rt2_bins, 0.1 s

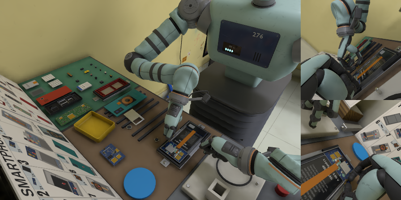R 449 -37 29, 5 1 -100, 98 22 5, 0, tips 15 30 91, 16 49 92, 6 37 56. L 444 88 53, -2 -46 -89, -8 89 -46, 0, tips 18 -37 67, 14 -40 104, 5 -37 62. Base. Camera 804 197 537, -56 -52 -64, -69 73 1

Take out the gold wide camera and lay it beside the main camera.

0 126 123 128 127 128 136 255 128 128 128 128 128 128 128 128 128 128 128 128 128 128 128 255 128 128 128 128 128 128 128 128 128 128 128 128
